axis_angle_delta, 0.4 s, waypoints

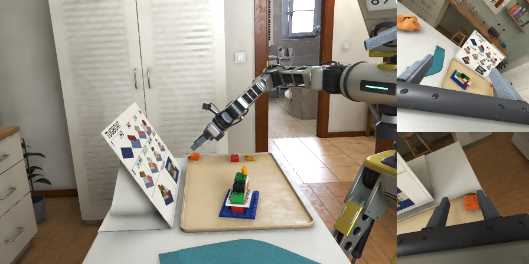R 488 -484 871, 63 -41 -66, -54 -84 0, 54. L 360 232 1215, 84 -41 -36, -25 -87 42, 110. Base. Camera 935 713 1263, -35 -90 -26, -93 37 -5

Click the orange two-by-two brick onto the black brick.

right position: -0.1 -1.7 -1.3; rotation: 0.00 0.00 -1.00 4.0
left position: 0.0 0.0 0.0
base: 0.0 0.0 0.0
